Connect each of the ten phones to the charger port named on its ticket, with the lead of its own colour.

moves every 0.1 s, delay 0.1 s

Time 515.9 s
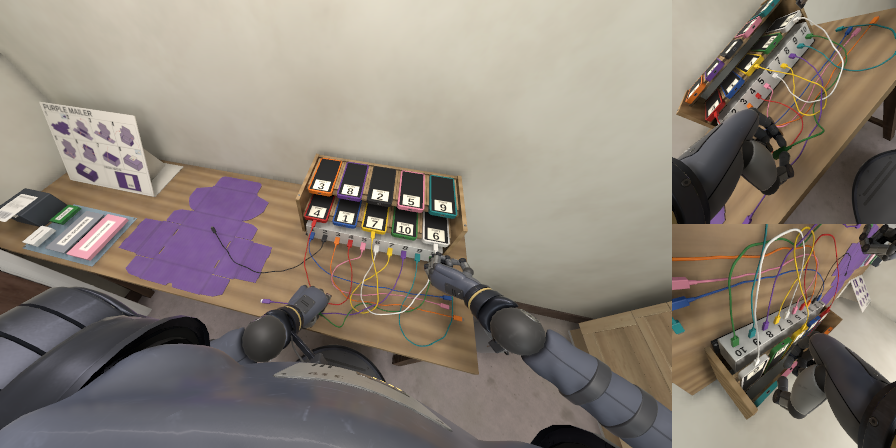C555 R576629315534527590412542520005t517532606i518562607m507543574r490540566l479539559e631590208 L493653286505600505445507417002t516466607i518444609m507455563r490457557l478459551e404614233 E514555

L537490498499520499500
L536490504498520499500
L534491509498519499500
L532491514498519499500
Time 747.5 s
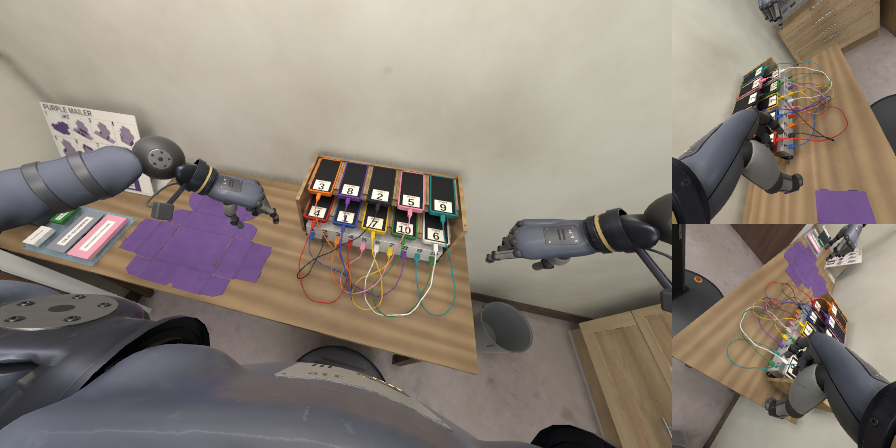C555 R597605300517597514404514523047t515504623i515590624m506544574r490540566l479539560e638578221 L457608327505600501401505488047t515496624i515411624m506457574r490459566l478461559e372551273 E514555

hold
hold
hold
hold
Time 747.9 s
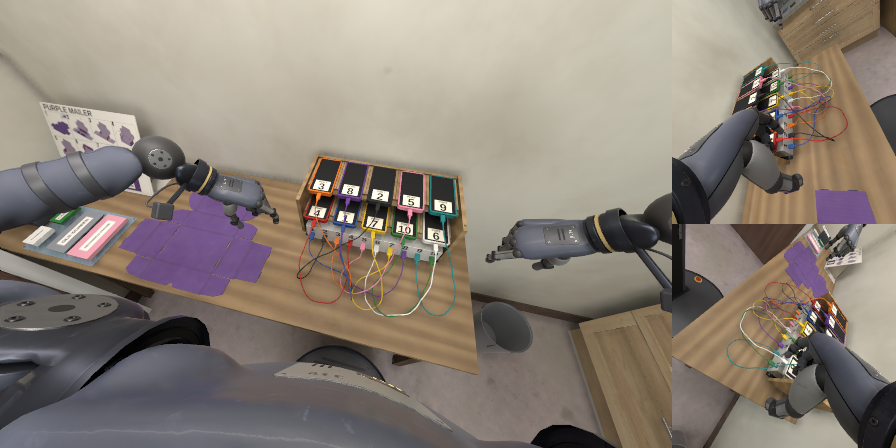C555 R597605300517597514404514523047t515504623i515590624m506544574r490540566l479539560e638578221 L457608327505600501401505488047t515496624i515411624m506457574r490459566l478461559e373551273 E514555

done
